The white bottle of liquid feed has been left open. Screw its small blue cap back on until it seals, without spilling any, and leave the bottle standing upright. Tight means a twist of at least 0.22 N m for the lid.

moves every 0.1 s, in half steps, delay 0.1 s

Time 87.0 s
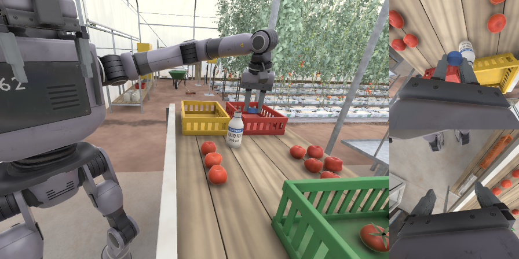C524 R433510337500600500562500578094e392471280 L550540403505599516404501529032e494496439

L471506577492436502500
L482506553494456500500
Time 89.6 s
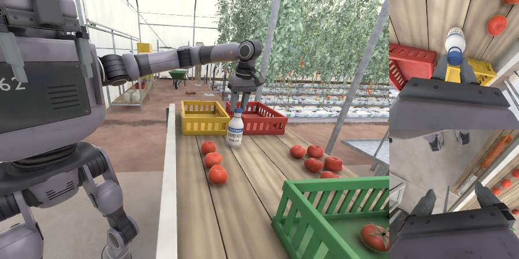C524 R433510337500600500562500578094e392471280 L542546418498599516401500485032e488501456

L500504498522500503500
L500504498520500503500
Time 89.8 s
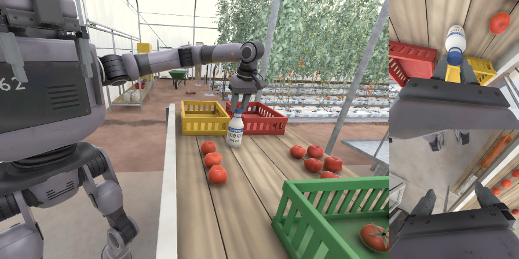C524 R433510337500600500562500578094e392471280 L542546418496597524401500485032e490500453

L500504500514500502500
L500506500510500502500
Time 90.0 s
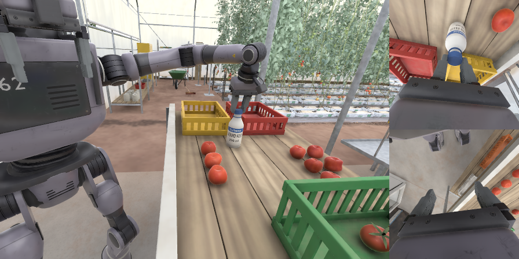C524 R433510337500600500562500578094e392471280 L542546418495595530401500485032e491499450

L500508500506500502500
L500506500
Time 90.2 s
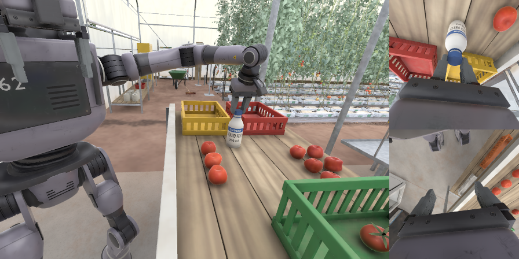C524 R433510337500600500562500578094e392471280 L542547418495594533401500485032e492499448

L500504500
hold
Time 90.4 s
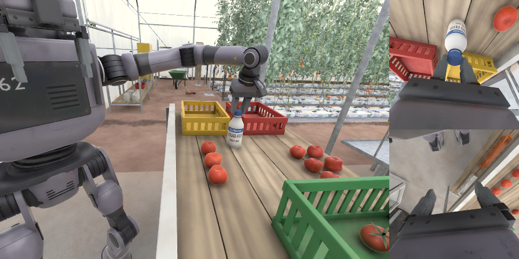C524 R433510337500600500562500578094e392471280 L542547417494594534401500485032e492499447

hold
L500512500500504500500
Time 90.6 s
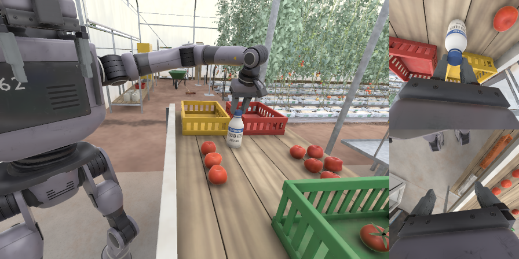C524 R433510337500600500562500578094e392471280 L542547417494594534401500485032e492499447

L500518500500512500500
L502520502500534500500
